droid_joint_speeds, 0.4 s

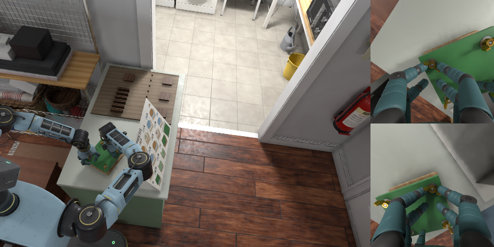R joints 75 21 -101 76 -100 71 2, 505 -82 895, 0 1 -100, -57 -82 0, 18, tips 17 -17 131, 19 18 131, -19 15 131, -19 -15 131. L joints 93 10 -125 89 -87 56 39, 431 24 897, 0 0 -100, 79 -62 0, 16, tips 19 16 131, 19 -16 132, -19 -16 131, -19 15 131. Torso joints 804. Base. Camera -43 -489 2142, 56 5 -83, 22 -97 9

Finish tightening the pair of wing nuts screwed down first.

[0.00, -0.01, 0.01, -0.02, 0.00, 0.01, 0.13, 0.97, 0.000, 0.002, -0.001, 0.000, -0.005, -0.001, 0.000, 0.000, 0.000, 0.000, 0.000, 0.000, 0.00, 0.00, 0.00, 0.00, 0.00, 0.00, 0.00, 0.88, -0.001, -0.002, -0.001, 0.000, 0.002, -0.002, 0.000, 0.000, 0.000, 0.000, 0.000, 0.000, 0.000, 0.000, 0.000, 0.000]
